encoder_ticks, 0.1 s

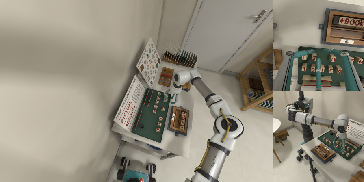R joints 116 28 -117 60 -67 83 58, 705 -172 71, -3 0 -100, -85 52 3, 33, tips 0 -23 199, 20 12 200, -20 12 200. Torso joints 227. Camera 189 7 935, 53 11 -84, 20 -98 -1
3371,2369,713,2727,1291,2997,2704,33,0,-23,199,20,12,200,-20,12,200,227

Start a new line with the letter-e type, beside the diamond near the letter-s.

3368,2314,678,2665,1343,2991,3019,33,0,-23,199,19,11,199,-20,12,200,227
